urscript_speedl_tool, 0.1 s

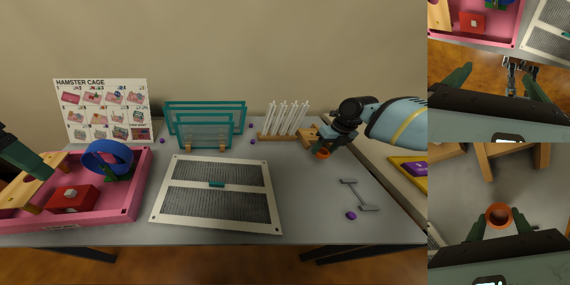R 457 452 398, 0 100 0, 100 0 1, 55. L -333 193 127, 0 100 0, 100 0 0, 110. Base. Head 0 45. Camera 1277, 0 71 71, 100 0 0

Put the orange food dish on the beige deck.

speedl(in_tool([0.000, 0.000, 0.000, 0.00, 0.00, 0.00]), a=5) # right
rq_move(150) # right
speedl(in_tool([0.000, 0.000, 0.000, 0.00, 0.00, 0.00]), a=5) # left
rq_move(0) # left
set_base([-0.013, 0.159, 0.00])
set_head([0.00, 0.00])
